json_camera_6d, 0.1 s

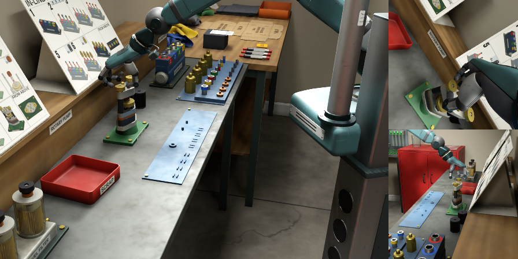R -219 -121 1434, -4 83 55, -100 -3 -3, 21, tips 16 22 106, 17 72 107, 6 43 74. Base. Camera 1472, 3 -91 -42
{"arm": {"position": [-0.219, -0.121, 1.434], "rotation": [0.007, 0.554, -0.832, -0.999, -0.032, -0.029], "gripper": 0.021, "thumb": [0.016, 0.022, 0.106], "index": [0.017, 0.072, 0.107], "middle": [0.006, 0.043, 0.074]}, "base": [0.000, 0.000, 0.000]}

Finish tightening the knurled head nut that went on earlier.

{"arm": {"position": [-0.219, -0.121, 1.434], "rotation": [0.123, 0.628, -0.769, -0.990, 0.026, -0.137], "gripper": 0.021, "thumb": [0.016, 0.022, 0.106], "index": [0.017, 0.072, 0.107], "middle": [0.006, 0.044, 0.075]}, "base": [0.000, 0.000, 0.001]}
